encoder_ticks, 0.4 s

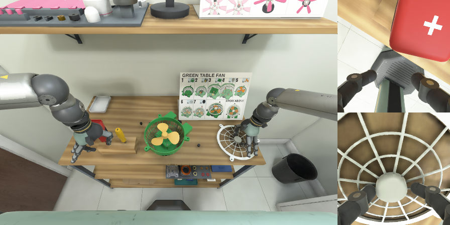R joints 93 59 -123 88 -59 11 -75, 490 -399 35, -8 14 -99, -96 -27 4, 44, tips 0 -32 145, 23 103 129, 0 30 147, -23 102 130. L joints 120 61 -127 135 -73 3 -82, 379 292 180, 0 1 -100, 48 -88 -1, 43, tips 0 31 145, 23 -100 132, 0 -30 147, -23 -103 129. Torso joints 777. Base. Head 0 50. Camera 132 0 699, 64 0 -77, 0 -100 0
3102,2715,653,3053,1374,2177,1190,44,0,-32,145,23,103,129,0,30,147,-23,102,130,3414,2742,606,3580,1212,2081,1117,43,0,31,145,23,-100,132,0,-30,147,-23,-103,129,777,0,0,2048,2049,2617

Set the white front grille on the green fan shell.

3102,2715,653,3053,1374,2177,1190,21,0,-23,143,23,102,130,0,15,143,-23,101,131,3414,2742,606,3580,1212,2082,1118,44,0,31,145,23,-103,128,0,-30,147,-23,-102,129,777,0,0,2048,2049,2617
